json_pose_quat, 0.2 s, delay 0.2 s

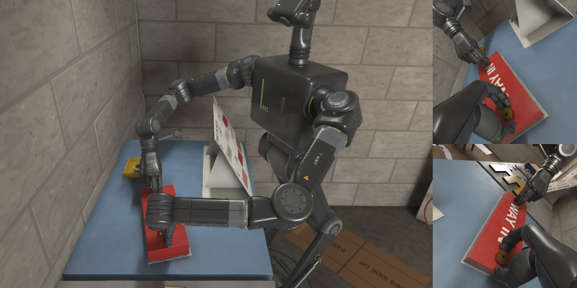R 456 -128 62, 0 -1 -100, 27 96 -1, 32, tips 15 23 124, 24 70 125, 6 69 125, -10 41 59, -22 39 54. L 505 116 62, -1 1 -100, 26 97 1, 28, tips 17 -25 124, 24 -68 125, 6 -68 125, -10 -42 56, -22 -42 51. Base. Camera 707 760 750, -42 -77 -49, -88 47 3
{"right": {"position": [0.456, -0.128, 0.062], "rotation": [0.002, 0.136, 0.991, -0.004], "gripper": 0.032, "thumb": [0.015, 0.023, 0.124], "index": [0.024, 0.070, 0.125], "middle": [0.006, 0.069, 0.125], "ring": [-0.010, 0.041, 0.059], "little": [-0.022, 0.039, 0.054]}, "left": {"position": [0.505, 0.116, 0.062], "rotation": [0.004, -0.132, -0.991, -0.004], "gripper": 0.028, "thumb": [0.017, -0.025, 0.124], "index": [0.024, -0.068, 0.125], "middle": [0.006, -0.068, 0.125], "ring": [-0.010, -0.042, 0.056], "little": [-0.022, -0.042, 0.051]}, "base": [0.000, 0.000, 0.000]}

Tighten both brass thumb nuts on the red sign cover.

{"right": {"position": [0.455, -0.127, 0.061], "rotation": [0.001, -0.258, 0.966, -0.001], "index": [0.024, 0.070, 0.126], "ring": [-0.010, 0.040, 0.064], "little": [-0.021, 0.040, 0.057]}, "left": {"position": [0.505, 0.116, 0.061], "rotation": [0.002, 0.260, -0.966, -0.004], "gripper": 0.030, "thumb": [0.016, -0.024, 0.124], "index": [0.024, -0.069, 0.125], "ring": [-0.010, -0.040, 0.062], "little": [-0.022, -0.040, 0.056]}}
